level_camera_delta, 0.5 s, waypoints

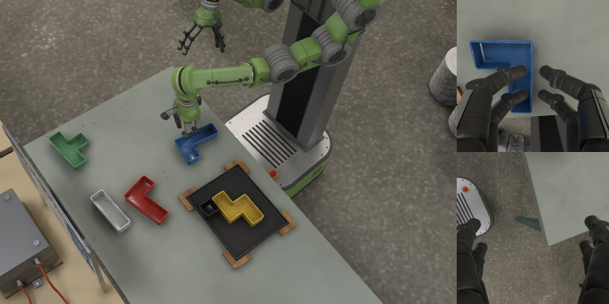R 16 1520 1298, -13 91 -40, -88 -29 -38, 126, tips 18 -74 147, 18 74 147, -18 74 147, -18 -74 147. L -25 1576 1008, 0 100 0, -52 0 86, 15, tips 18 15 146, 18 -15 146, -18 -15 146, -18 16 147. Base. Camera 2512, 6 86 50, 100 -7 0

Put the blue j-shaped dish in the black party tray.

R500500500 L500547501500499500501t500500500i500500500m500500500r500500499 B500500500
